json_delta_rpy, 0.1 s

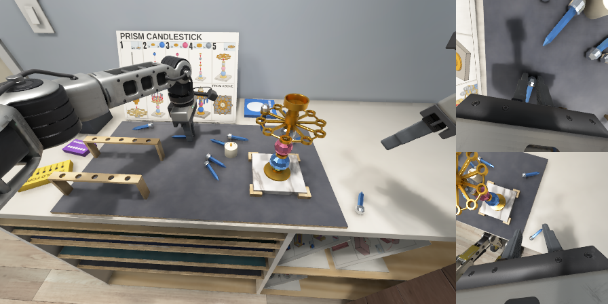R 408 -296 190, 36 23 -90, 52 -85 0, 42. L 595 154 24, 0 -4 -100, -100 1 0, 18. Base. Head 3 44. Camera 122 5 412, 72 4 -69, 6 -100 0

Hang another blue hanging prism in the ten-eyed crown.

{"left": {"position": {"x": -0.8, "y": -1.1, "z": 8.9}, "rotation": {"roll": -0.3, "pitch": 0.2, "yaw": -0.3}, "grip": 0.08}}
